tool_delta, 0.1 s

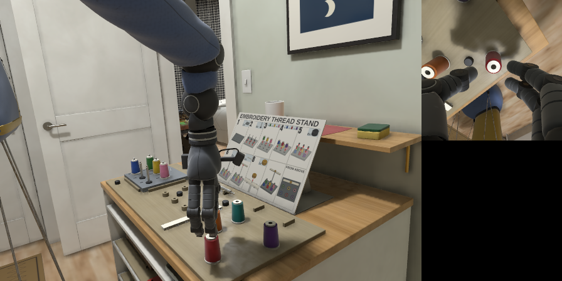R -28 313 605, -1 100 0, -21 0 -98, 45, tips 0 -34 176, 15 33 178, -15 33 178. Camera 422, -2 21 98, 100 8 0

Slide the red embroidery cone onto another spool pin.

R502500507t500500500i500500500m500500500
